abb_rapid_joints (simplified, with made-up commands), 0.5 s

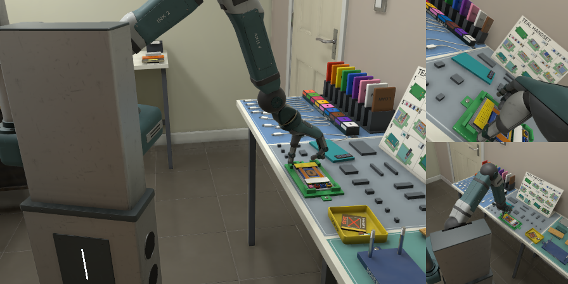R joints 63 46 116 -21 9, 326 -473 48, 11 0 -99, 34 -94 4, 66, tips 15 -1 126, 17 97 126, 4 62 116. Torso joints 678. Base. Camera -829 -454 573, 90 21 -38, 21 -98 -3
MoveAbsJ [62.8,45.5,115.8,-21.0,9.3], v10, fine, tool0;
g_MoveTo 66.1;
Set_thumb [14.7,-1.3,125.8];
Set_index [16.8,97.2,126.3];
Set_middle [3.8,62.5,115.8];
Set_torso [678.2];
Set_base [0.0,0.0,0.0];

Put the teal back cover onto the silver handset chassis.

g_MoveTo 96.0;
Set_thumb [15.4,-12.3,123.3];
Set_index [20.3,105.0,124.5];
Set_middle [3.7,105.9,125.5];
